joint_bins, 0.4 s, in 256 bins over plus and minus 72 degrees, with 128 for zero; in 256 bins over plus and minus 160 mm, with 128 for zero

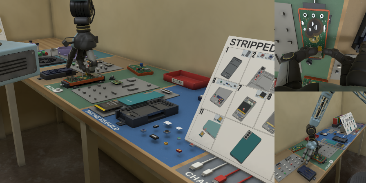R joints -10 43 8 109 -13 29 -42, 659 179 42, 0 -1 -100, 34 94 -1, 14, tips 0 -20 158, 30 124 157, 0 17 161, -30 124 157. Torso joints 509. Camera -325 -747 390, 79 53 -32, 55 -83 -2

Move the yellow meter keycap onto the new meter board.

128 128 128 128 128 128 128 19 128 129 128 128 128 128 128 126 128 128 128 128 128
